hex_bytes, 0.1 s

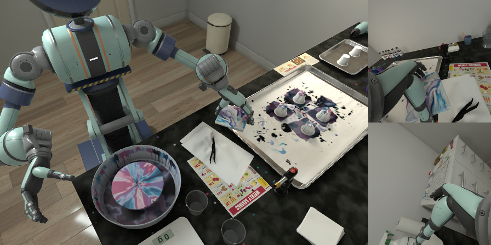R -338 617 273, 86 2 -51, -51 20 -84, 96, tips 15 -12 123, 21 106 124, 4 106 125, -13 107 122. L 175 699 611, 0 98 -19, -95 6 31, 96, tips -5 12 119, 21 -122 114, 4 -108 125, -13 -109 121. Camera 846, 0 76 65, 100 0 0

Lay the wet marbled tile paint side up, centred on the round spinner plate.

8008008008008008000008008008008008008008008008008008008008EC8B58137E9804895000800800800800800800800800800800800800
